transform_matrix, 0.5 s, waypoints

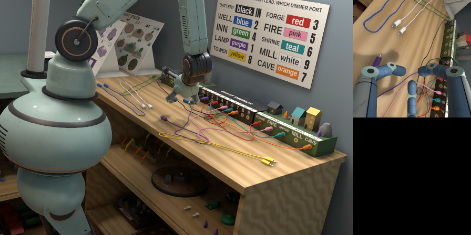R 405 38 83, 27 67 -69, 94 -3 34, 27, tips 0 -22 133, 19 11 133, -19 10 133. Base. Camera -437 -1158 539, 54 77 -34, 84 -54 11
matrix: -0.206 0.941 0.267 0.405 0.739 -0.029 0.673 0.038 0.641 0.336 -0.690 0.083; gripper: 0.027; thumb: 0.000 -0.022 0.133; index: 0.019 0.011 0.133; middle: -0.019 0.010 0.133
base: 0.000 0.000 0.000

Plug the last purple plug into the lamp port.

matrix: -0.548 0.836 -0.039 0.350 0.671 0.467 0.575 -0.003 0.499 0.289 -0.817 0.049; index: 0.018 0.010 0.133
